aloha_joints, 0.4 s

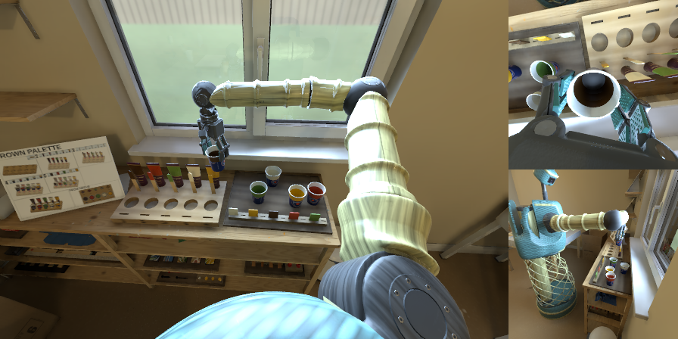R joints 107 57 76 107 99 88 -66, 715 -302 269, -1 0 -100, 91 41 -1, 71. Torso joints 668. Base. Head -37 42. Camera 118 -52 743, 60 -44 -67, -60 -80 0
[1.868, 0.990, 1.318, 1.867, 1.728, 1.530, -1.145, 0.63, 0.668, 0.000, 0.000, 0.000, -0.639, 0.732]

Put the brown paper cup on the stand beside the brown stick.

[1.840, 0.796, 1.334, 1.754, 1.748, 1.502, -0.961, 0.63, 0.668, 0.000, 0.000, 0.000, -0.639, 0.732]
